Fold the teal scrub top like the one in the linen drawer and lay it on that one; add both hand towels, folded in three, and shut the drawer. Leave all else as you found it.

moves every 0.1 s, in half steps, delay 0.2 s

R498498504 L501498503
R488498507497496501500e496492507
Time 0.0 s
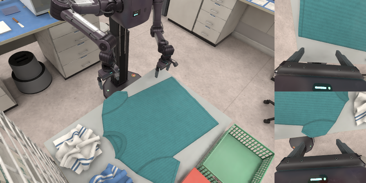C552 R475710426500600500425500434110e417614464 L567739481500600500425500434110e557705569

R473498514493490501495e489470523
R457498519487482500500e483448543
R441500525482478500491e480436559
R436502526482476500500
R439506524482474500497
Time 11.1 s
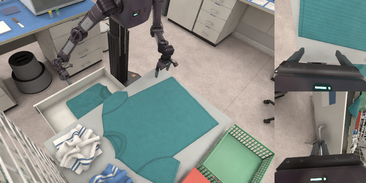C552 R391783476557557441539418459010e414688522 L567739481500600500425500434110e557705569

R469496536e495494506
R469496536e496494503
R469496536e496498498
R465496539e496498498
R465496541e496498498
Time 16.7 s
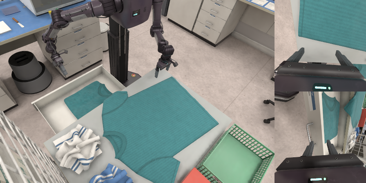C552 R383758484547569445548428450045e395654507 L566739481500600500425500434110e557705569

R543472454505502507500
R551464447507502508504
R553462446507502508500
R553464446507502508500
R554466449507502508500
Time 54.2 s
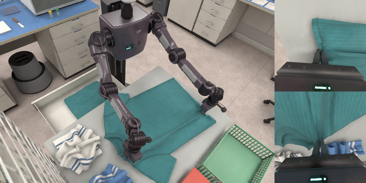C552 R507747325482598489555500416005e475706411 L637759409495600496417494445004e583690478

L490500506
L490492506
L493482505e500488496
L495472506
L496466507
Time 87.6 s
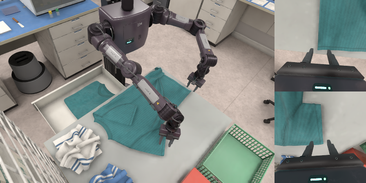C552 R560748347487594467598506479047e506667417 L621749455496600504426494567048e618664524

R487516498e489520495 L488516497e498498486
R485522495e483530494 L486522493e496494480
R486526493502498501500e484532497 L487524491499500502500e498496477
R488526497e491526500 L490526497e495498482
R492522503e496520505 L496522500e498500486
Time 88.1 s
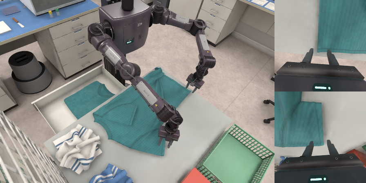C552 R559752345487594468598506479047e503672416 L619753454496600504426494567048e617663521

R493516505e498516504 L497518501e496500485
R493514505e498516504 L499514502e495500487
R494510504e498514504 L497510501e495498488
Re496510503 L497506501e497496488
R493502505
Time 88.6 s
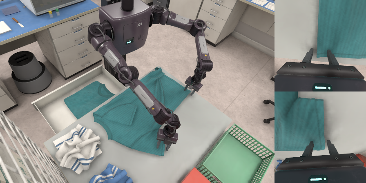C552 R558758344487594468598507480046e502676417 L619759454495600504426494567048e617662519

hold
hold
R490502506500500500495 L494504504502500501494
R489502508500500500490e488514497 L493504505502500501489
R488502507e490514497 L490504506
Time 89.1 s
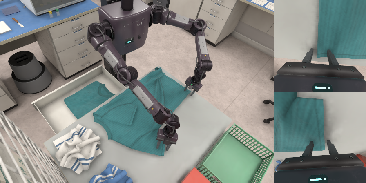C552 R558758344488594468598506480047e501678417 L619759454496600504426494567048e617661519

R486502506502500501486e494508499 L489504508502500501484
R483502507e494506499 L489504508
R483502507501500503490e498500499 L491504509502500501496
R486500506 L491504509
R488502505500500500494 L492504507499500502493
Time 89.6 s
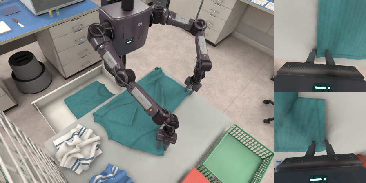C552 R557758344488594468598506480028e498681416 L618759454496600504425494566029e617662520

R488502507 L491504509
R488502505500500500496 L492504507500500500497
R488502505 L492504507
R488502505500500500496 L492504507502500501494
R487502505 L491504509
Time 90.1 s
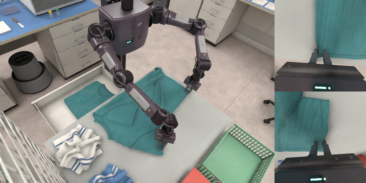C552 R555758345488594468598506480017e495683415 L617759455495600503425494566018e617662521

R488502505502500501493 L493504505500500500494
R487502505502500501494 L491504509500500500494
R488502505500500500495 L492504507
hold
R491502505 L495504506
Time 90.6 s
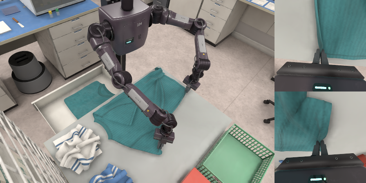C552 R554758345488594468598506480004e493685414 L615759456495600503425494566004e618662523

hold
hold
hold
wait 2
R495498502 L499500502505502503500
R497494501 L502496496508502506500e492490467
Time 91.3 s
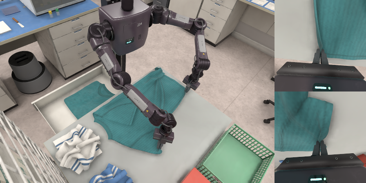C552 R553758345488594468598506480003e492686414 L615759456495600503425494566004e618662523

R500490500 L507490490509500509500e489480454
R500484500 L512484486508500511500e487480449
R501484498 L512484484510500512500e480482441
R502486496 L513486482509500509500e477486438
R502490496 L514488480505500504500e478486445
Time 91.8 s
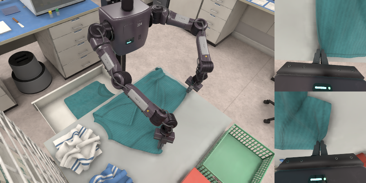C552 R554756344487594468598507480003e494684414 L618756454486598512427482566003e615657512

R501494498e518480504 L514492480e480494455
R503492499 L515496478
R502496501 L515496478
R505494498 L514494476
R504496500 L512498475
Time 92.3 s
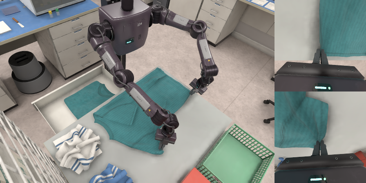C552 R556755343487594468598507480003e497680414 L623754447484598514427479565003e610655502

R504494502e514492507 L510498480
Re506502505 L505498489
R497496505 L502498496
hold
hold
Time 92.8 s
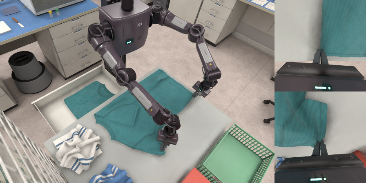C552 R558754342487594468598507480003e499678416 L626754442484598514427479565003e606657495

hold
R493498505
hold
L496498505
L497498505
L497498505
hold
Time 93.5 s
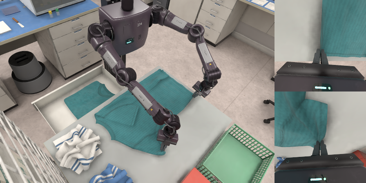C552 R558754342487594468598507480003e500678416 L626754442484598514427479565003e606657495

hold
R494482508497506496500 L498492504499500497500
R491466509496510494500 L496486505495500496500
R488454512495514491500 L494480508495502493500
R485446517496518489500 L494476508493502492500
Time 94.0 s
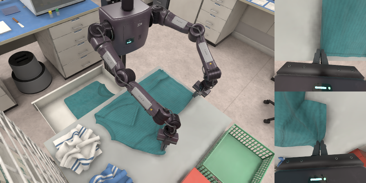C552 R557751342488593467597504476003e496681414 L626753443486598512427481566003e608655498

R481444520495520488500 L491476509491500491500
R481446522495520488500 L491478509491500491500
R478450527496518489500 L490480511491502491500
R473454529495518491500 L488480512493502492500
R470458534495518491500 L486482515493500492500
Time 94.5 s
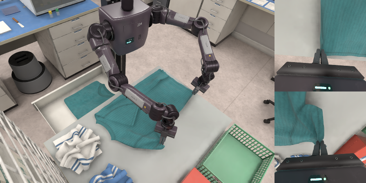C552 R553737347492593463591492460003e488692415 L624747445494600505427493568003e614651510

R469462536495518491500 L485484517493500492500
R466466537495516491500 L485484517492502494500
R465468539495516491500 L486484515492502494500
R465470541495516491500 L483486516493500492500
R463474540495516493500 L482488518495500493500
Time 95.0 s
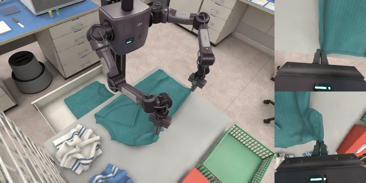C552 R544727356494591460583482447003e486705427 L620743449501600497427503569003e618648520

R460478541496516494500e489532537 L482490518494502495500
R460482541497516492500e481532535 L482492518494502495500
R462484541495514491500e475532532 L482494518495500493500
R462486541495514493500e463530526 L482494518493500492500
R459490542496514494500e447528517 L482494518493502492500
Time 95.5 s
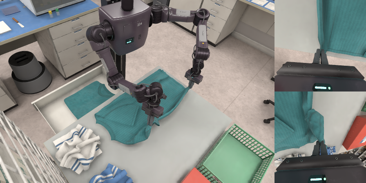C552 R534721367496590456572473436003e482715439 L616741453508599491428512568003e619648528

R459490542495514491500e437524511 L482494518495502493500
R459494542495514491500e431520509 L481496520494500495500
R459498542497512492500e430516506 L480498519494500495500
R459502542499510493500e434512508 L482500518495502493500
R457504542498510495500e439510510 L482500518493502492500
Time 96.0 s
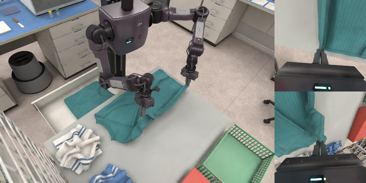C552 R523719378496588453561465429003e464722443 L611740458514598485430521568003e620648536

R457506542498510495500e446508518 L482500518492500494500
R459508542499510493500e453508528 L481502520494500495500
R461510543499510493500 L482504518495502493500
R460512541499510493500 L482504518495502493500
R460516541497510492500 L482506518493500492500
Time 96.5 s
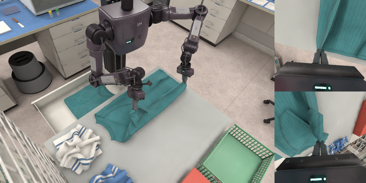C552 R512721390498588452552460425003e448725450 L607741463520596479432530567003e620649542

R461520539497510492500 L482508518493500492500
R463524540499510493500 L482510518492502494500
R464528538499510493500 L484510514492502494500
R465530536497512492500 L486512515493500492500
R468534533497512492500 L484512514493500492500e500502504
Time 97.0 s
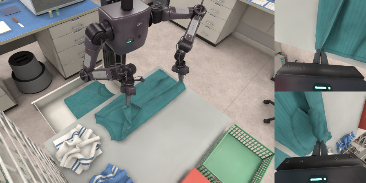C552 R502727401499587451542455421003e430723459 L603744468526592472435539565003e619652547

R469540532500512491500 L485514513491502491500e502504510
R473542529500512491500 L488516512491502491500e500510513
R477544524497512492500 L489518513493502492500e497516514
R481548520497512492500 L491518509493502492500
R486552515498512490500 L491520505491502491500
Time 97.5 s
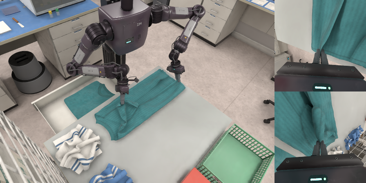C552 R494738409500586448529451418003e410712460 L599748471533588465439548563003e619654550

R489552513498512490500 L493520505491500491500
R493544510500510491500 L496516507492500494500e494518526
R495530506499506493500 L497510505494500495500e496518527
R496516505499504497500 L498504504
hold
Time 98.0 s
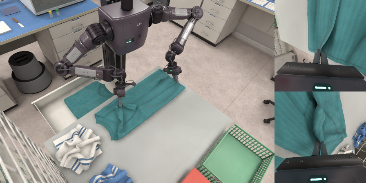C552 R492750412502585447517447417003e401700446 L598753472539582459443557560003e618659555

R499500502
hold
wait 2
L500498500
R496500503
hold
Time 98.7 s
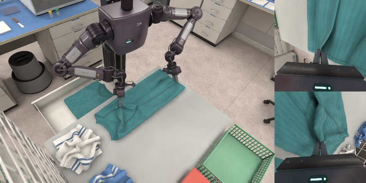C552 R492751412502585447517447417003e401699445 L598753472539582458443557559003e618659556

L500500500
hold
hold
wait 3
R497498501500500500523 L496498503500500500527
R496498503 L495498506
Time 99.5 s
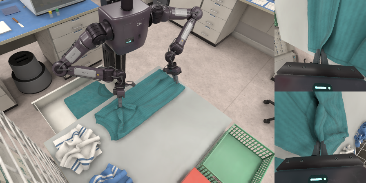C552 R491751412502585447517447417003e401699445 L598753472539582458443557559003e618659555

hold
hold
hold
R499500502
hold
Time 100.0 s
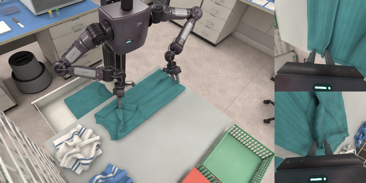C552 R491751412502585447517447417026e401699445 L598753473539582459443557559030e617659556

hold
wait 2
R499496502 L499496502
R499486502e500488500 L499486502e501486498
R499470502e500470500 L499470502e501470498
R497456501e500462504 L498456499e501458498
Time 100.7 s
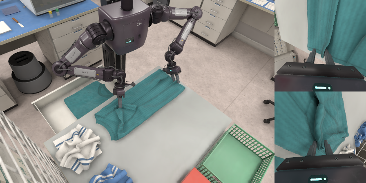C552 R491750412502585447517447417026e401698445 L598752473539582459443557559030e617658556

R497448501e501464512 L499446502e500456500
R499450502e502466510 L499448502e500456500
R499454502e502464505 L499454502e501458498
R499460502e500460500 L498462499e502460496
R497460501e501458498 L498460499e501460498
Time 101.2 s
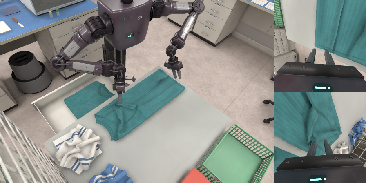C552 R491737412502585447517448417026e401687447 L598739473539582458443557559030e617646557

R498458499e500458500 L499458502e501458498
R499460502e501460498 L499460502e501458498
R499472502e501456489 L497470501e500462496
R497486501e501470489 L499484502e500476496
Re501492498
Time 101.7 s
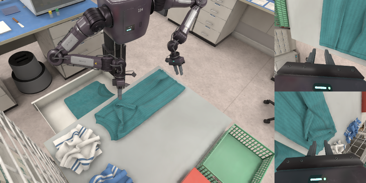C552 R491726412502585447517447417026e401675446 L598729473539582458443557559030e617635556

hold
hold
hold
R505506494504506497496
R512516484506512496489
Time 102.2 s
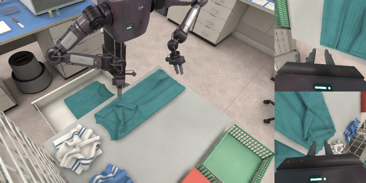C552 R491726412502585447517447417026e401673445 L598728473539582459443557559030e617634556

R516524477509518495500
R519528474512524495483
R519532478514526494500
R515534483514526494492
R511534487514524494500
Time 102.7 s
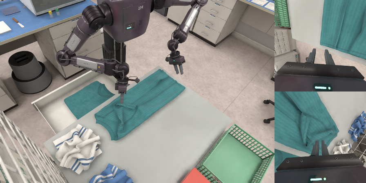C552 R496733406496590456499456410008e412688457 L598728473539582459443557559030e617634556

R506534492512522495500
R503534499509516495500
R500536500505510498500
R498538504
R497536505
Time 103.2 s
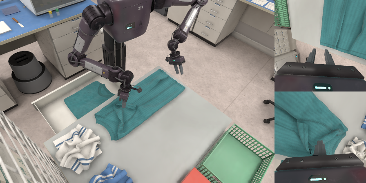C552 R498743404493594467481466408000e421695463 L598728473539582458443557559030e617634556

R496536507
R496536509
R496530509
R496520509
hold
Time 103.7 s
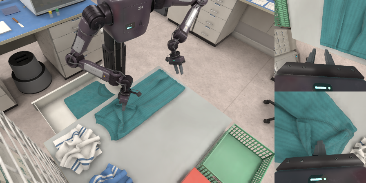C552 R497753406493594467481466408000e418693459 L598728473539582459443557559030e617634556

R498502504
hold
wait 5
Re505504494
hold
Re511504487
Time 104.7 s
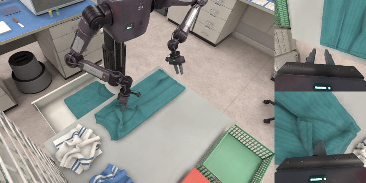C552 R497755407493594467481466408000e418692458 L598728473539582459443557559030e617634556

hold
Re514504485
Re518506482
Re516506481
Re516504481
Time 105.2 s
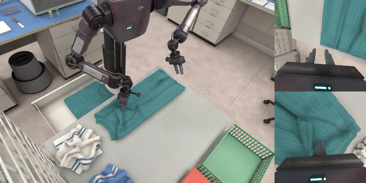C552 R497755407493594466481465408000e421693454 L598728473539582458443557559030e617634556

Re518502477
Re517500475
Re517500470
Re515496465
Re513490460
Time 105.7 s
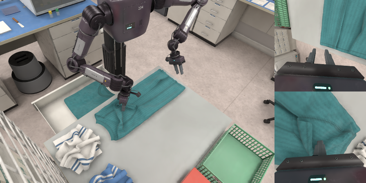C552 R497755406493594466481465408000e424692447 L598728473539582459443557559030e617634556

Re509484453
R499500502e508478446
Re508474444
Re508470442
Re506468447
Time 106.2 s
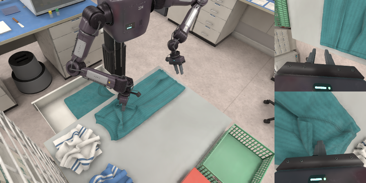C552 R497755407493594466481465408000e426687433 L598728473539582459443557559030e617634556

R499500506
R500500513e505494489
R503498521e511488477
R504498524e518476460
R506500528501500498500e526468451
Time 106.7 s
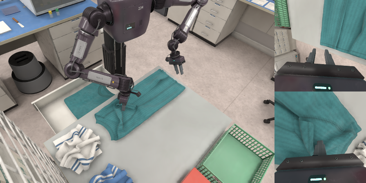C552 R497755408493594466481466408000e428681425 L598728473539582459443557559030e617634556

R505500527e532464449
R505498527e538466454
R504498529e543466458
R504498529e548464461
R506496529e553464464
